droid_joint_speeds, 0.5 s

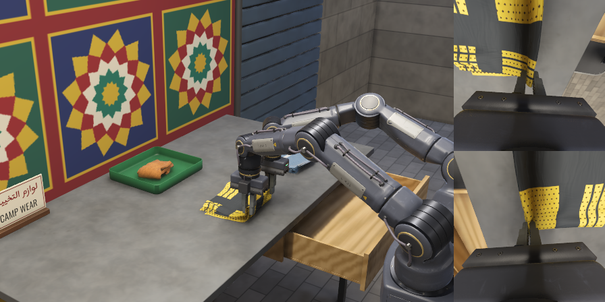R joints 5 70 35 50 -55 77 -66, 649 -122 841, 0 0 -100, 100 8 0, 4. L joints -17 70 -3 48 -17 69 -62, 635 41 842, 0 0 -100, -100 -9 0, 13. Torso joints 489. Base. Camera -173 1402 1714, 50 -77 -39, -83 -55 1

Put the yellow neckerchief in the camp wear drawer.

[0.02, -0.41, 0.11, 0.16, 0.13, 0.30, 0.14, 1.00, -0.16, -0.25, 0.05, -0.09, 0.00, 0.38, -0.08, 0.93, -0.001, 0.000, 0.000, 0.000]
